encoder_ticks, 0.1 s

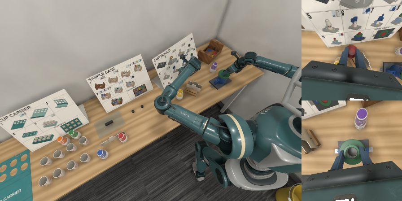R joints 78 23 -79 84 -113 73 25, 580 -41 119, 35 23 -91, 57 -82 1, 45. L joints 81 54 -74 102 -119 85 61, 556 292 180, 46 12 -88, 26 -97 0, 21. Torso joints 368. Base. Camera -97 509 936, 52 3 -85, -7 -99 -8
2935,2315,1152,3004,767,2879,2337,45,2966,2667,1203,3214,699,3020,2743,21,368,0,0,2048

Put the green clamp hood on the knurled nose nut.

2926,2316,1148,3007,759,2871,2340,42,2966,2667,1203,3215,699,3020,2743,1,368,0,0,2048
